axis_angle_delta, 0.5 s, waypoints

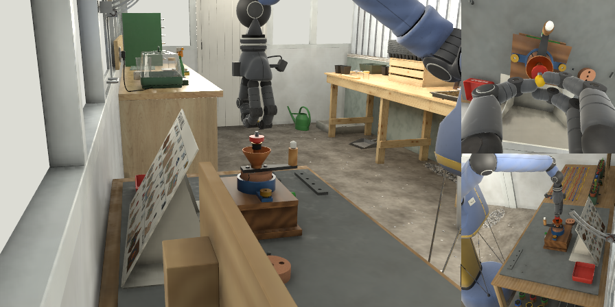R 792 -94 256, 0 0 -100, 0 100 0, 0, tips 0 -12 158, 15 16 161, -15 0 156. Base. Camera 1203 888 487, -33 -91 -27, -94 34 -1

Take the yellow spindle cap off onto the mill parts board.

position: -0.2 0.2 1.8; thumb: 0.0 0.8 -0.4; index: 0.0 -1.5 -0.7; middle: 0.0 -0.1 0.0
base: 0.0 0.0 0.0
